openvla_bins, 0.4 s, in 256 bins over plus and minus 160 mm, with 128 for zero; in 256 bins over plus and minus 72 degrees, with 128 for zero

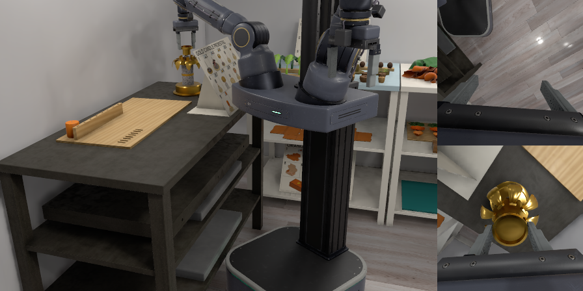R -153 -471 2247, 2 93 36, -91 16 -38, 59. L 311 -162 1117, 3 93 36, 54 29 -79, 110. Base. Camera 581, -3 -93 -35

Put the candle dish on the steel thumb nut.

128 138 132 128 128 128 119 128 128 128 128 128 128 255 128 128 128
